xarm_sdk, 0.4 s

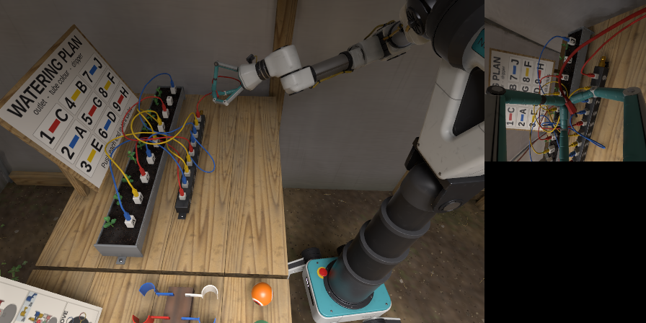R 496 -497 193, 83 -21 -51, -41 40 -82, 7, tips 0 -6 165, 12 10 167, -8 2 165. Base. Camera 473 331 786, -8 -65 -76, -99 11 1
arm.set_servo_cartesian([496.4, -497.0, 193.1, -121.8, 14.0, -113.0])
arm.set_gripper_position(34)
arm.move_thumb(0.0, -6.1, 164.7)
arm.move_index(11.8, 9.7, 167.4)
arm.move_middle(-8.0, 2.1, 164.6)
base.move(0.0, 0.0, 0.0)

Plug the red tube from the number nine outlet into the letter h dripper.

arm.set_servo_cartesian([561.3, -595.0, 200.6, -108.2, -4.6, -103.7])
arm.set_gripper_position(0)
arm.move_thumb(0.0, -2.3, 162.7)
arm.move_index(1.6, 1.7, 161.3)
arm.move_middle(-2.2, 1.1, 162.0)
